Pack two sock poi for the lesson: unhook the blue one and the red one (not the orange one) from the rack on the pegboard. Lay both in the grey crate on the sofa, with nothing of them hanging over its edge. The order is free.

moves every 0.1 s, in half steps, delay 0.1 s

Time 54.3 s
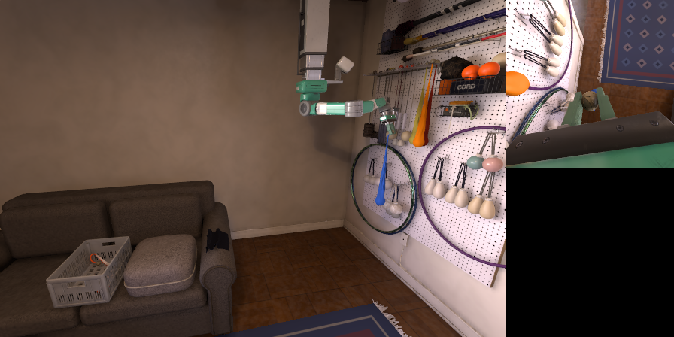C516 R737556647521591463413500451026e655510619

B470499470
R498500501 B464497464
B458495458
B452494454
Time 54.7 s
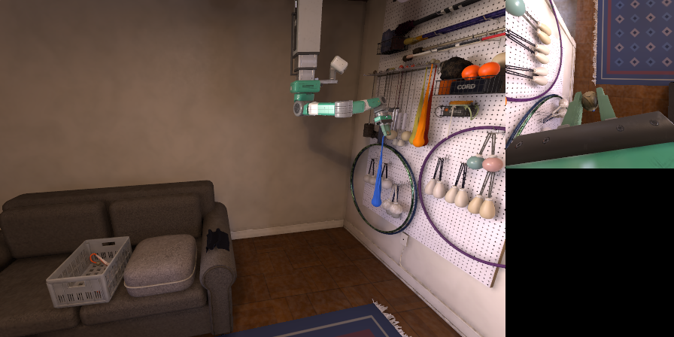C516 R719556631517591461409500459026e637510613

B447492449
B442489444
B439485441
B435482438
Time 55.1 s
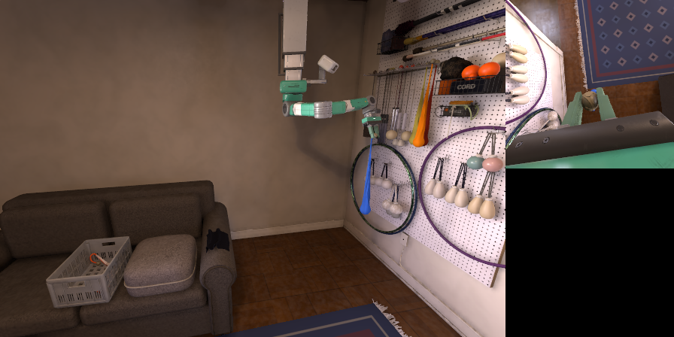C516 R685556609511591459404500473026e603510604

B433479436
B433474434
B433470433
R500498500 B434467433
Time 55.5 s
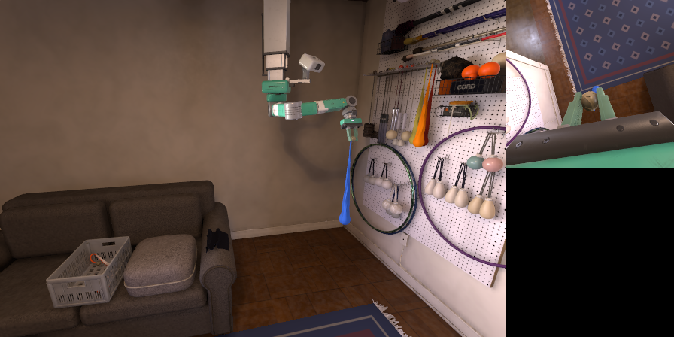C516 R638556582503591458400500492026e557510594

B436464433
B439461433
B442460435
B447459438
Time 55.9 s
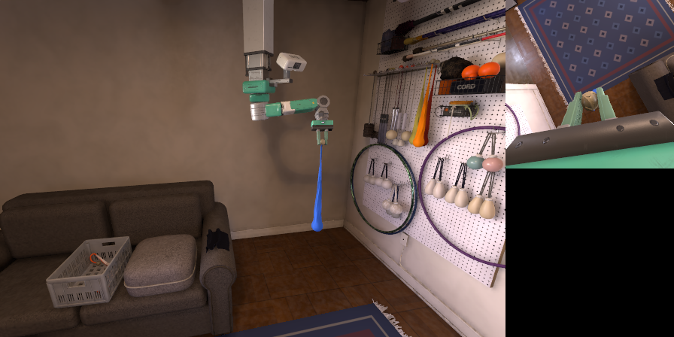C516 R586556559495591458401500512026e509510587

B452458441
B457459443
B462462448
B467464452
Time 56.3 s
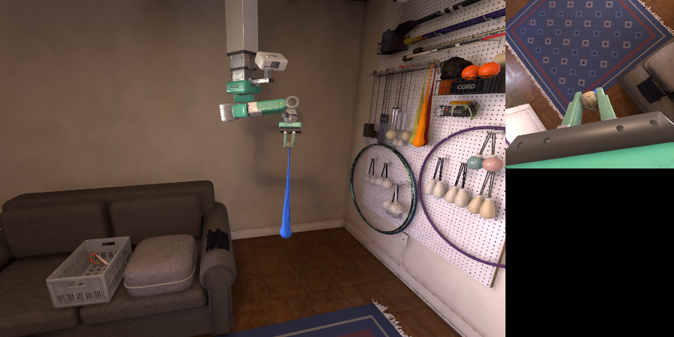C516 R539556543488591460404500529026e466510584

B472467457
B477470462
B482474468
B486479475
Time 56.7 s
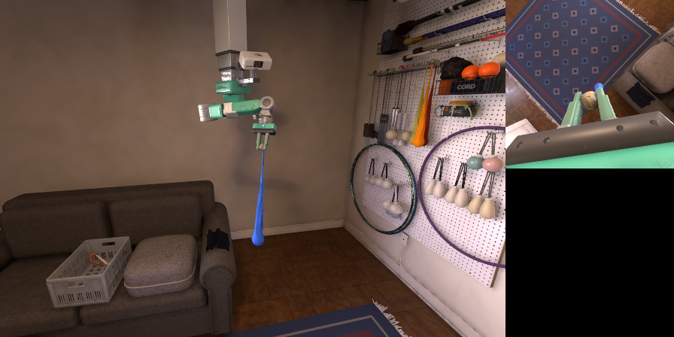C516 R505556534483591461408500540026e436510584

B490485481
B494490488
B497496494
B498497496
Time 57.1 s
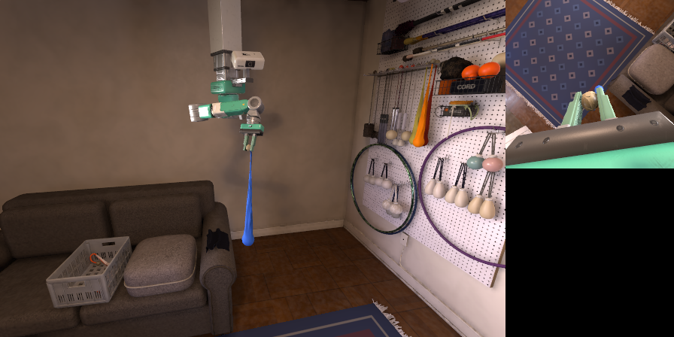C516 R492556530481591462411500545026e423510584

B496494492
B493488486
B489481479
B486475471
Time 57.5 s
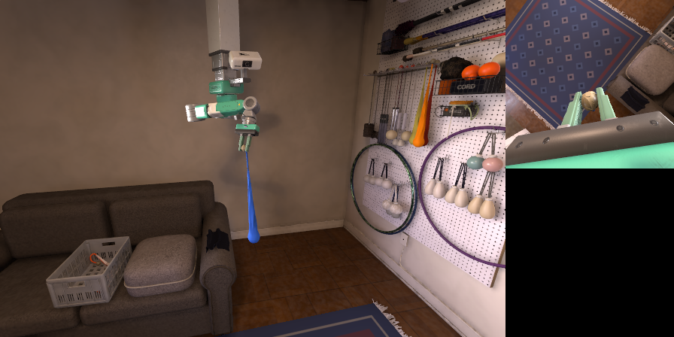C516 R484556529480591463412500547026e418510585

B483469465
B481464460
B479458454
B479452449
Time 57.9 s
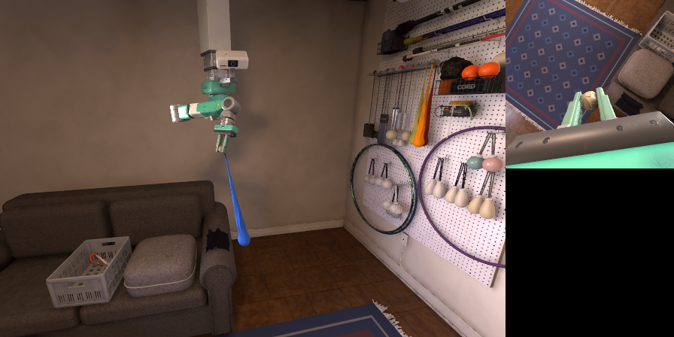C516 R454556524476591465418500557026e397510586

B479446444
B478441441
B479436437
B482432435
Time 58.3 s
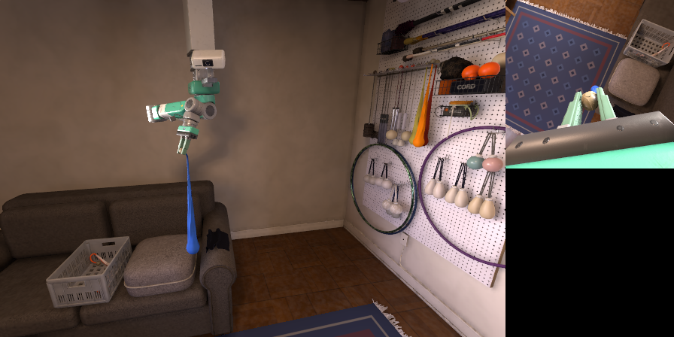C516 R406556519471591470428500569026e361510590

B485429433
B488427432
B492426431
B495426432
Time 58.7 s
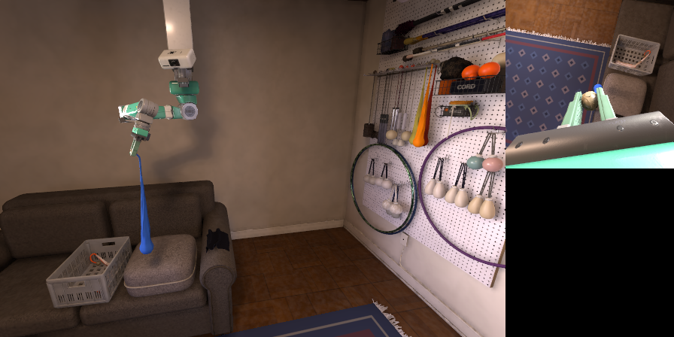C516 R348556517465591476443500582026e319510597

B498427433
B503429434
B506433437
B508437439
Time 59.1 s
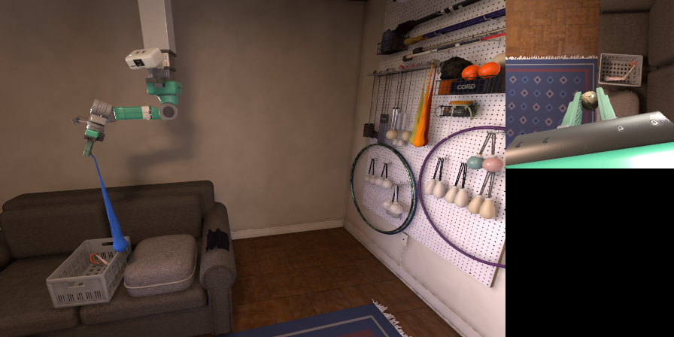C516 R292556521461591483460500592026e278510606

B511442443
B512447447
B512454453
B513460458
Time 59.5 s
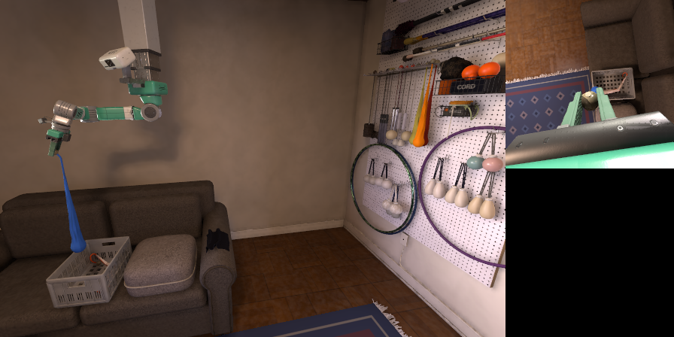C516 R248556529459591490476500597026e247510616

B512466463
B511472469
B509478476
B507484483
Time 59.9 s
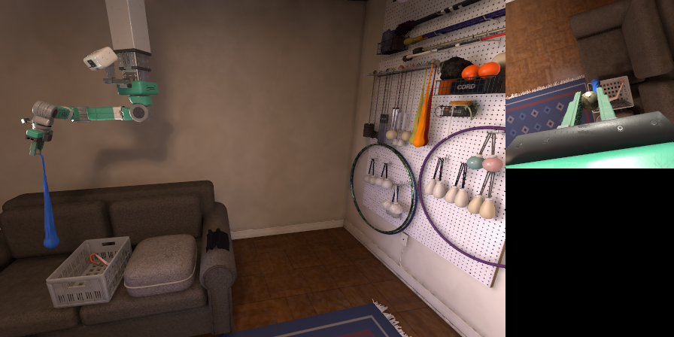C516 R222556535458591494486500599026e229510622

B504490489
hold
hold
hold
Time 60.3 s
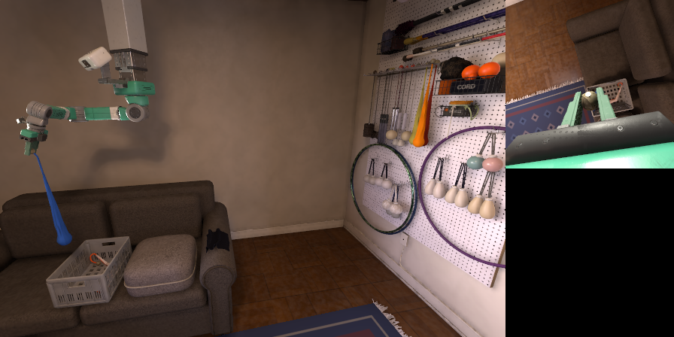C516 R216556538458591495489500599026e223510625

hold
hold
hold
R500502500
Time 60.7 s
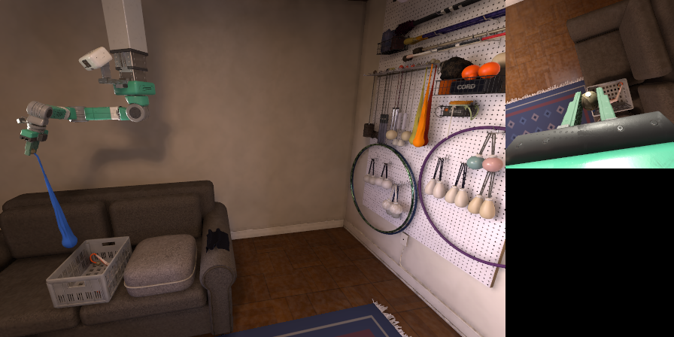C516 R216556537458591495489500599026e223510625

R500512500e500514500
R500528500e500528500
R500542500e500540500
R500550500e500546500
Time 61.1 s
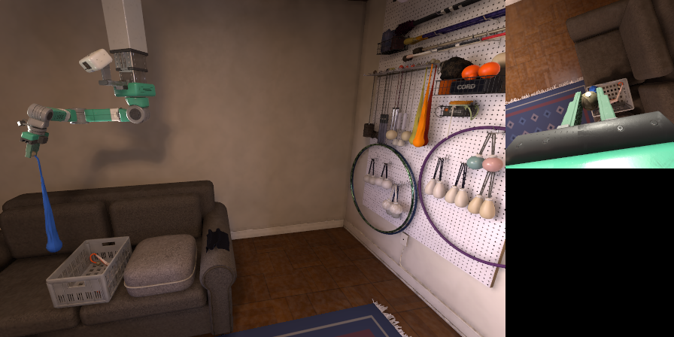C516 R216560537458591495489500599026e223513625

R500550500e500548500
R500548500e500548500
R500544500e500546500
R500542500e500544500
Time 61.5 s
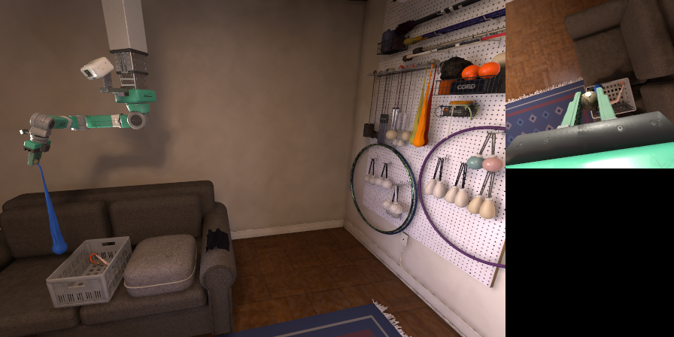C516 R216570537458591495489500599026e223523625

R500540500e500542500
R500542500e500542500
R500540500e500540500
R500536500e500536500
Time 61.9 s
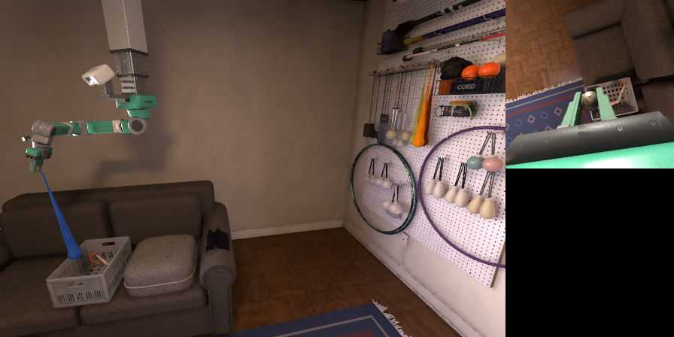C516 R216579537458591495489500599026e223532625

R500532500e500534500
R500530500e500532500
R500530500e500532500
R500528500e498528501
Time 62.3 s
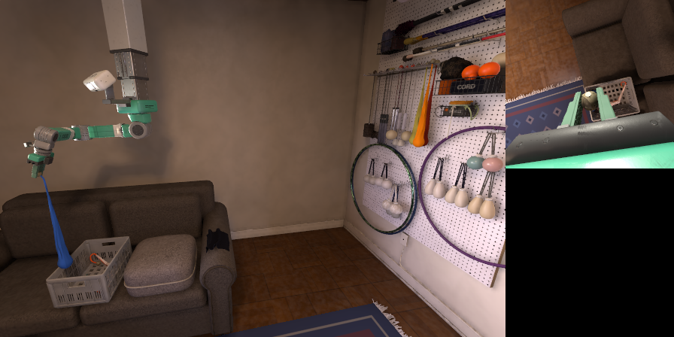C516 R216586538458591495489500599026e223539625

R500526500e500530500
R500516500e499522498
hold
hold
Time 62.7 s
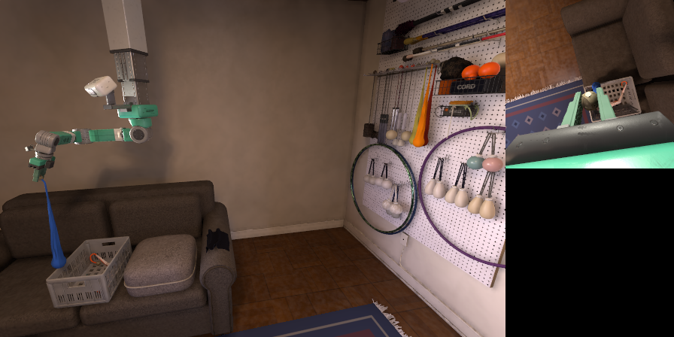C516 R216591538458591495489500599026e223545625

hold
hold
hold
R509510497
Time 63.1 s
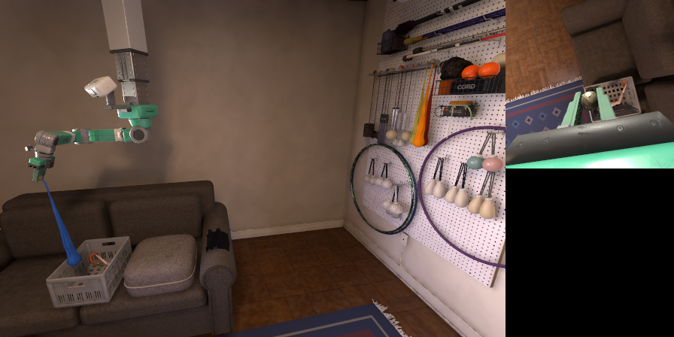C516 R216590538458591495489500599026e223545625

R517524494
R526550489500498500500
R526572485
R520592483
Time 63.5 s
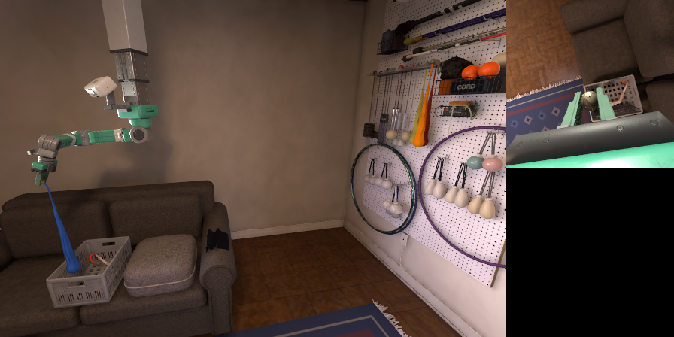C516 R220598536458591495488500599026e223548623

R508604485499500498500
R497614484e509552490
R495614485499498498500
R494610496
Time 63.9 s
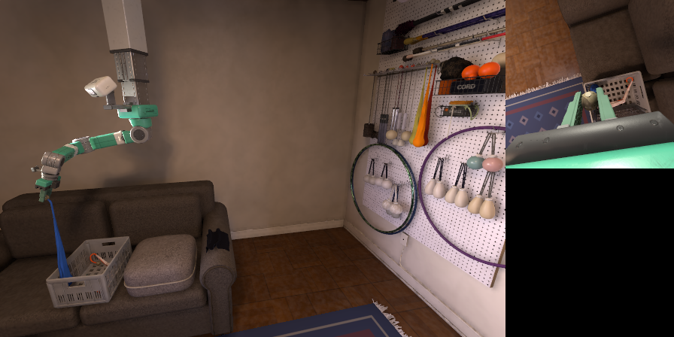C516 R221620533459591495488500599026e225559620

R499606511499500498500
R507596532499500498500
R515588552499500496500
R524584570
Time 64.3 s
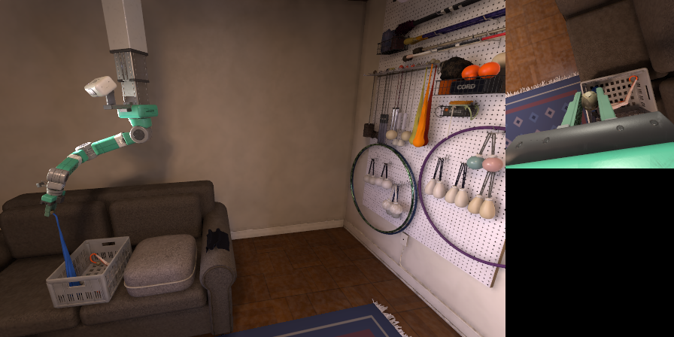C516 R221641536460592495488500599026e228570621

R529584579501500497500e502536563
R529582579501500497500
R529582579501500497500
R531582578501500496500
